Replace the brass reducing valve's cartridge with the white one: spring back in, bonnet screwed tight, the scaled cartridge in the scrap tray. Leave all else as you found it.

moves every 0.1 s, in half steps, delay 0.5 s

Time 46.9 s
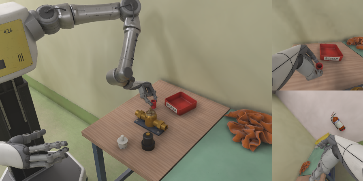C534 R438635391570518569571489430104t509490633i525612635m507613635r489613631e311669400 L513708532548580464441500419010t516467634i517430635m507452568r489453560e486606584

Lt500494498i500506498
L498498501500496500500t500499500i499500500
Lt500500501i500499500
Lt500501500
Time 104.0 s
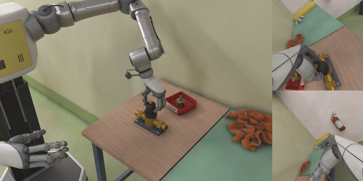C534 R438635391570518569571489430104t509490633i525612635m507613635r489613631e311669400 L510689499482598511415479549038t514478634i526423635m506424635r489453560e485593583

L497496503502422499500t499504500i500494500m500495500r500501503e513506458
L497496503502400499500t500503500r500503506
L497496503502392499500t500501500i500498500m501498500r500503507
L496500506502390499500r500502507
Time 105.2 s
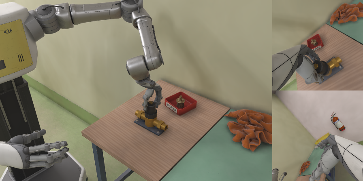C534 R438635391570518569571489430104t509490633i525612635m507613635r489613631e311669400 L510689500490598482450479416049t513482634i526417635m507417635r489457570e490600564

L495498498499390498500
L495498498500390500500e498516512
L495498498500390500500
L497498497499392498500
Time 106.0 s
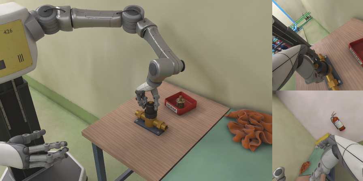C534 R438635391570518569571489430104t509490633i525612635m507613635r489613631e311669400 L509689499518598492588480456049t513482634i526417635m507417635r489457571e490609563

L501498497499390498500
L501496497498394496500
L501496497497412497500
L500498500497434499500
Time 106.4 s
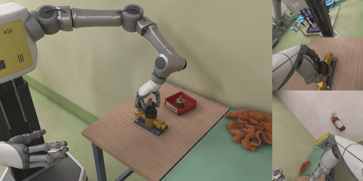C534 R438635391570518569571489430104t509490633i525612635m507613635r489613631e311669400 L509689499518598511588479543049t513482634i526417635m507417635r489457571e488610574

L500498500497464499500
hold
hold
hold
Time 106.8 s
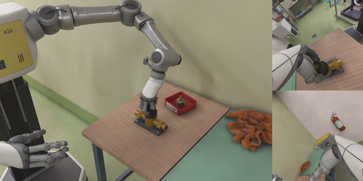C534 R438635391570518569571489430104t509490633i525612635m507613635r489613631e311669400 L510689499507598521534478591049t513482634i526417635m507417635r489457571e486605584

Lt501497500i500504500m500503500
L496498500500504500500t501495500i500505500m500505500
Li500505500
L497498499500506500500t500501500i500505500m500505500
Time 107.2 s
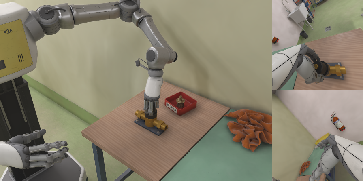C534 R438635391570518569571489430104t509490633i525612635m507613635r489613631e311669400 L510689499504598521519479596049t513482634i526417635m507417635r489457571e485604586

L497498499500512500500t500501500i500504500m500505500
L496498500500518500500t501490498i499504499m500503499r500500499
L494498502500534500500t503469492i498512497m499510496r500500497
L495498504500554500500t505453482i498520493m499518492
L494498502500580500500t506451480i498523492m499521491r500500497e514518455
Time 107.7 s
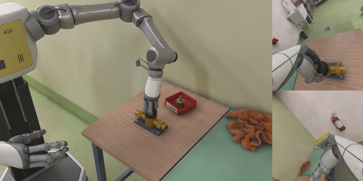C534 R438635391570518569571489430104t509490633i525612635m507613635r489613631e311669400 L510689499504598521521479596041t514480634i526422635m507421635r489457571e485604585

L492498501502600499500t506452480i497525492m500523491r500500497
L493498503502608499500t506452480r500500497
L493498505502610499500t505456483i497522494m500521492r500500497
L495498504502610499500t504461487i498518495m499517494r500499497
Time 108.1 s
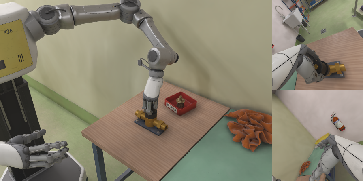C534 R438635391570518569571489430104t509490633i525612635m507613635r489613631e311669400 L510689499508598519540479589037t514478634i525424635m506424635r489457569e486607583

L496498506502610499500t503468490i498515496m499514495r500499497
L498500505502610499500t502474493i498512497m499511496r500499497
L497500503502610499500t501479495i498510498m500509497r500499497
L499498503501610497500t501481496i498509498m500508498
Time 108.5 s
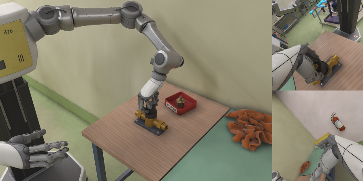C534 R438635391570518569571489430104t509490633i525612635m507613635r489613631e311669400 L509690499518598508589480540036t514477634i526425635m507424635r489457566e489610573

L500500504501612497500t501481496r500499499
L501500502501610497500t501476494i498511497m500510497r500498499
L503498501502610499500t502469491i498514496m500513495e502476484
L502498499502610499500t503464489i498517495m500515494
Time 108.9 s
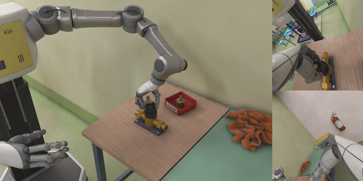C534 R438635391570518569571489430104t509490633i525612635m507613635r489613631e311669400 L509690500518598492590480462037t514477634i526425635m506424635r489455562e490610563

L502498499499610498500t503461487i498519495m500517494
L502498499499610498500t503462486m500518493
L501500497499610498500t503463487
L501500497498610501500t502466489i497517495m499517494
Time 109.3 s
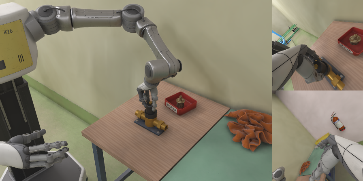C534 R438635391570518569571489430104t509490633i525612635m507613635r489613631e311669400 L510690500507598481534479408037t514478634i526424635m506424635r489454560e491605560

L500500496498610501500t502469491i497516496m499516495
L500500496498610501500t501472492i497514496m499513495e491476542
L498500496498608501500t501475493i498513497m500512496
L498500496498590501500t501477494i498512497m500511496
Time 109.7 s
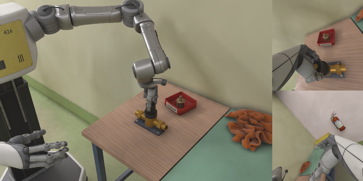C534 R438635391570518569571489430104t509490633i525612635m507613635r489613631e311669400 L510690500489598484447480417036t514476634i527424635m507423635r489453560e490600564

L497500497498570501500t501478495
L497500497498554501500t501476494i498513497
L497500497498546501500t501472492i499515496m501513496
L497498499496540502500t502468490i499516496m501515495
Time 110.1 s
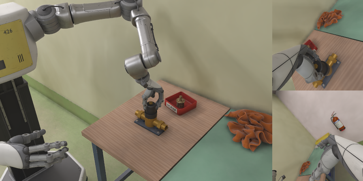C534 R438635391570518569571489430104t509490633i525612635m507613635r489613631e311668400 L510690500480598498404480481037t514477634i526424635m506424635r489453560e488595574

L497498499498536501500t502465489i498518495m501516494
L497500497499532503500t502464488
L497500497499528503500t502465488
L494498496499520503500t502465489m500514495
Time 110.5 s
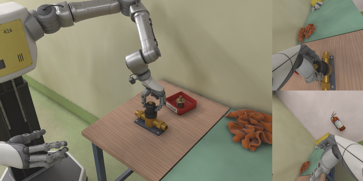C534 R438635391570518569571489430104t509490633i525612635m507613635r489613631e311669400 L510690499480598507405479524037t514477634i525424635m506424635r489453560e487594579

Lt501467489i499517495
Lt501469491i499517496m501512496
L494498496t500470491i499516496
Lt500472492i499515496m501511496
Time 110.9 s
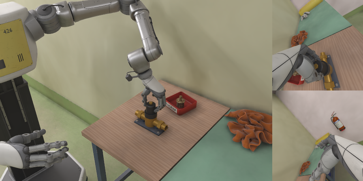C534 R438635391570518569571489431104t509490633i525612635m507613635r489613631e311669400 L511690500482598510412479542036t514477634i525424635m506425635r489453560e486593582

Lt500473493i499515497m501510497
Lt499480496i500511498m501507498
Lt500493499i500504499m501502499
L494496496t500500499i500500499m500499500
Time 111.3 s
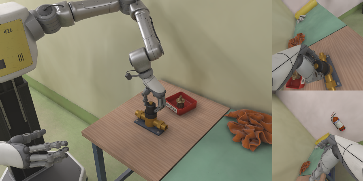C534 R438635391570518569571489430104t509490633i525612635m507613635r489613631e311669400 L511690500483598511414479547037t514477634i525423635m505425635r489453560e486593582

Lt500501500i500499500
L494494496m500499500
Li500499500m500499500
L496490500t500502500i500497500m500497500
L497478499t499505499i500494500m501493500r500502503
L497460499t499508499i500491500m501489499r500501505
L497438499t499509500i501489500m501489500r500501506
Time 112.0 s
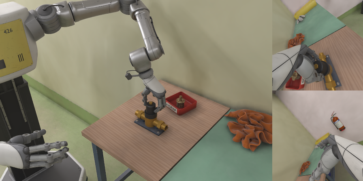C534 R438635391570518569571489430104t509490633i525612635m507613635r489613631e311669400 L510690499482598511415479548041t514480634i525422635m505423635r489453560e486593582

L495422498t499509500i501488500m501489500r500501506
L485424489500500500500t499507500i501491500m501492500r500501505
L474436474i500496500r500502505e500476489
L458454455m500498500e509484468
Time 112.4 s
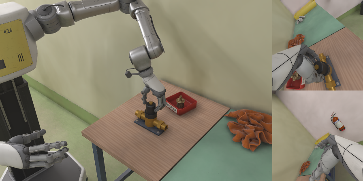C534 R438635391570518569571489430104t509490633i525612635m507613635r489613631e311669400 L510685499482598511415479548052t513484634i525416635m506416635r489454562e485592583

L447468444e515494451
L454478452
L465484467
L480490482
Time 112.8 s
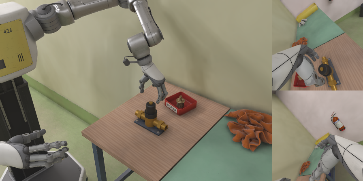C534 R438635391570518569571489430104t509490633i525612635m507613635r489613631e311669400 L508670496482598510415479548073t511493634i526404635m507405635r489456569e483586585

hold
hold
hold
hold
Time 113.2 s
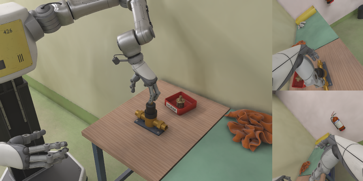C534 R438635391570518569571489430104t509490633i525612635m507613635r489613631e311669400 L499665486482598511415479548073t511494634i526404635m507404635r489457571e486584577

hold
L496498502
hold
hold
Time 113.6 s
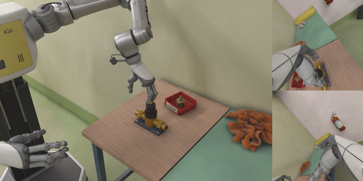C534 R438635391570518569571489430104t509490633i525612635m507613635r489613631e311669400 L498665485482598511415479548073t511494634i526404635m507404635r489457571e486584576

hold
hold
hold
hold
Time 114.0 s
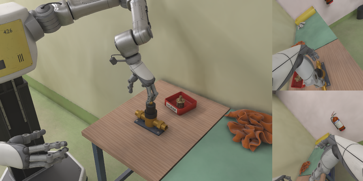C534 R438635391570518569571489430104t509490633i525612635m507613635r489613631e311669400 L498665485482598511415479548073t511494634i526404635m507404635r489457571e486584577

hold
hold
hold
hold
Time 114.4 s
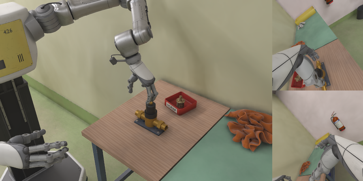C534 R438635391570518569571489430104t509490633i525612635m507613635r489613631e311669400 L498665486482598511415479548073t511494634i526404635m507404635r489457571e486584577

done
